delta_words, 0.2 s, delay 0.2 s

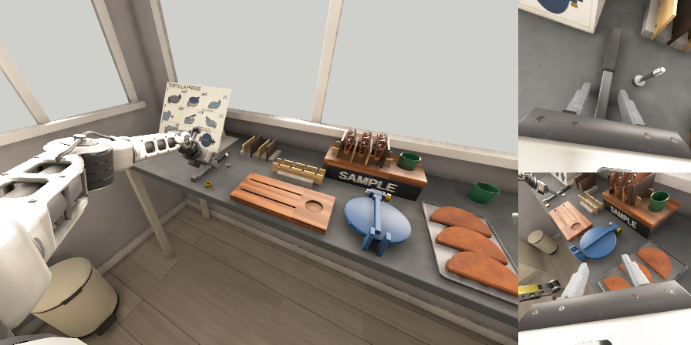R 470 242 234, -44 61 66, 83 0 56, 60. L -206 419 675, 24 79 56, 92 0 -39, 50. Base. Head 24 34. Camera 437, 0 56 83, 100 0 0

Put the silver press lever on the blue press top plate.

L away 1 close 40 B500500500
